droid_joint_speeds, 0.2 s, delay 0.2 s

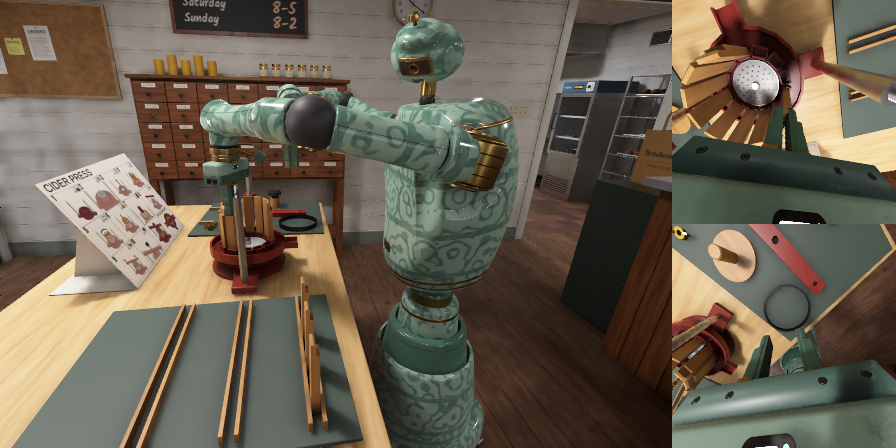R joints 137 64 -116 117 -107 110 -130, 420 -309 230, 0 1 -100, -59 -81 -1, 34. L joints 112 7 -103 63 -106 104 -6, 572 34 182, 0 1 -100, 47 89 1, 6. Torso joints 297. Base. Camera 417 831 442, -13 -93 -36, -99 13 2

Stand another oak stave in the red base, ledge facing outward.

[0.00, 0.00, 0.00, -0.01, 0.00, 0.00, 0.00, 0.69, -0.01, 0.00, 0.00, -0.01, 0.00, 0.00, -0.01, 1.00, 0.000, 0.000, 0.000, 0.00]
